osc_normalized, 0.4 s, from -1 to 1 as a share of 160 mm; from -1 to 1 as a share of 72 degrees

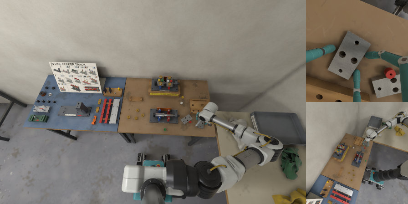R 449 -382 13, 0 0 -100, 17 99 0, 62, tips 0 -59 199, 23 14 199, -23 13 199. Base. Camera 39 -8 1172, 45 3 -89, 5 -100 -1

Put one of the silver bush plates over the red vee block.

[0.000, 0.000, 0.000, 0.000, 0.000, 0.000, 0.62, 0.000, 0.138, -0.005, -0.062, -0.039, -0.004, 0.065, -0.036, -0.004, 0.000, 0.000, 0.000]
